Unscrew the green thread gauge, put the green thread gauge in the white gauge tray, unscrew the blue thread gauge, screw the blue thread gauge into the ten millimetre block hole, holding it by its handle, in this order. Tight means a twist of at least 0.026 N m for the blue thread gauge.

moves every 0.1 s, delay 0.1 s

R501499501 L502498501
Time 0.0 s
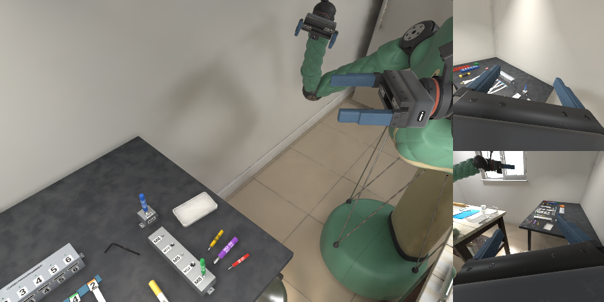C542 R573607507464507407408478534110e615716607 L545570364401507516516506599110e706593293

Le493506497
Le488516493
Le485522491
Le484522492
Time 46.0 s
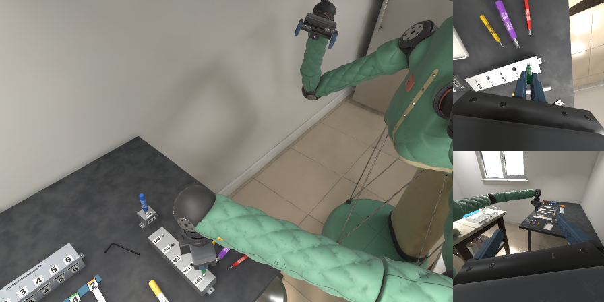C542 R573607507464507407408478534110e615715608 L484676343500600500537500407009e605633304

L502498502500445500500
L502498502500444500500
L502498502501444500500e493503504
L501498502501444500500
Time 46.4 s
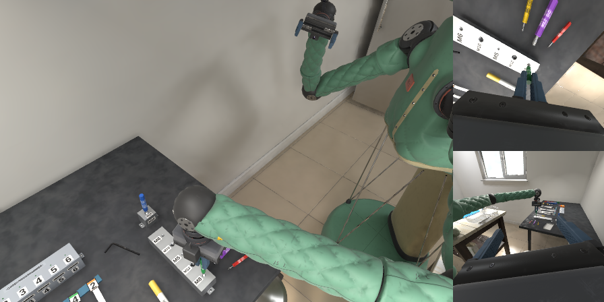C542 R573607507464507407408478534110e615716608 L484676343500600500594500465009e605634304

L501498502500445500500
L501498502500444500500e493502504
L501498502500446500500
L501498502500457500500
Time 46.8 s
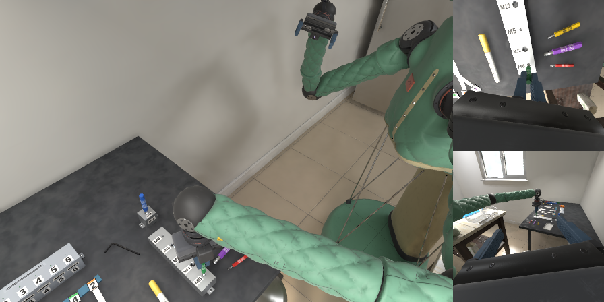C542 R573607507464507407408478534110e615716608 L485676343500600500589500545009e605634304

L501498502500467500500
L501498502500483501500
hold
hold
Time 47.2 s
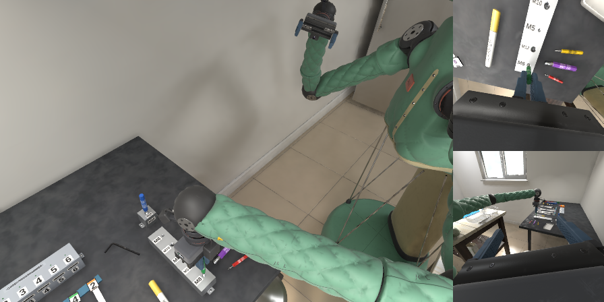C542 R573607507464507407408478534110e615716608 L485676343500600500564500577009e605634304

L501498502500501500511
hold
hold
hold
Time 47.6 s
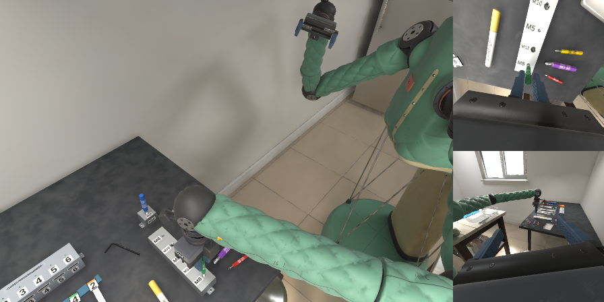C542 R573607507464507407408478534110e615716608 L485676344500600500564500577020e605634304

L501498500500504500500
L501498500500522500500e495499503
L501498501500541500500
L501497501500551500500
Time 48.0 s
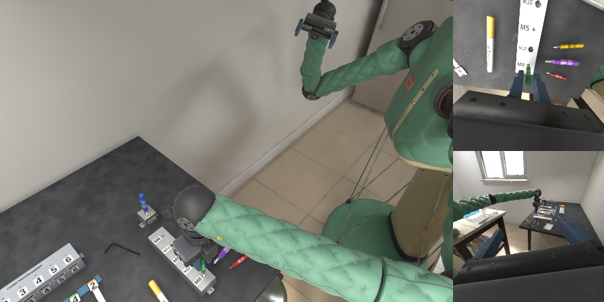C542 R573607507464507407408478534110e615715608 L484676344500600500580500560020e605634304

L501498501500552500500
L501498501500553500500e495500503
L501498501500554500500
L502497500500553500500
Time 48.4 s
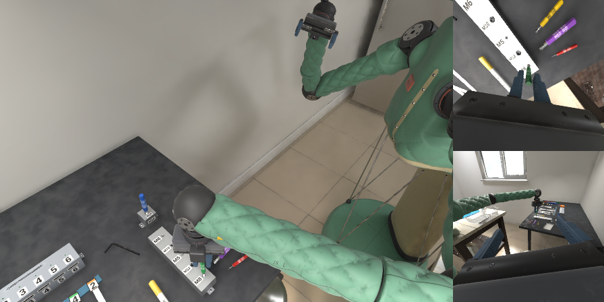C542 R573607507464507407408478534110e615715608 L484676344500600500599500486020e605633304

L502498501500553500500
L501498501500553500500e495500503
L501498501500553500500
L501497500500553500500
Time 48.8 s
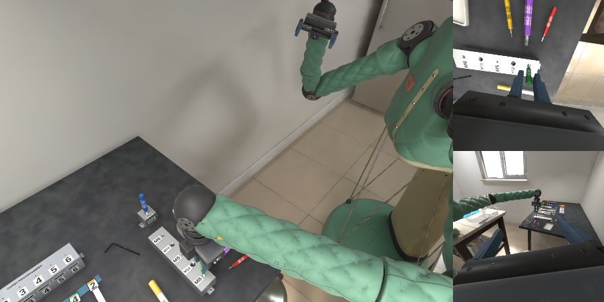C542 R573607507464507407408478534110e615715608 L485676344500600500558500419020e605633304

L501498501500552500500
L501498501500553500500e493501504
L501498501499552500500
L501497500499553500500
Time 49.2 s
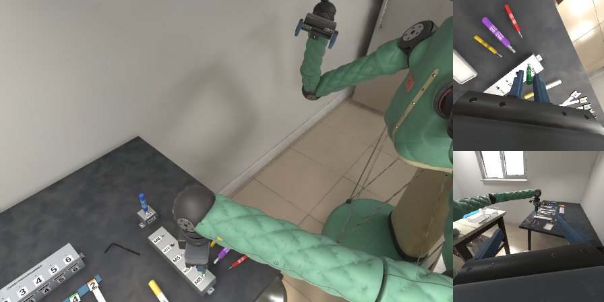C542 R573607507464507407408478534110e615715608 L484676344500600500484500401020e605633304

L502498501500554500500e495501503
L502498501500552500500
L501498501500552500500
L501498501500553500500e492499504
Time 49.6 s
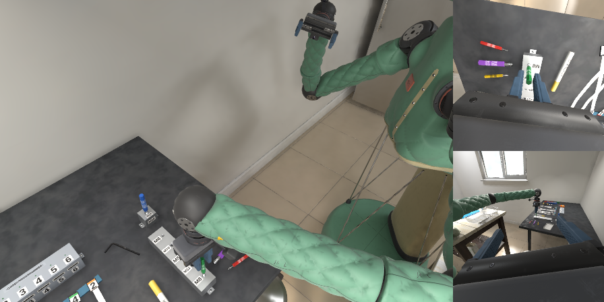C542 R573607507464507407408478534110e615715608 L485676344500600500418500442020e605632304

L501498501500551500500
L501497500500540500500
L501498501500527500500
L501498501500516501500
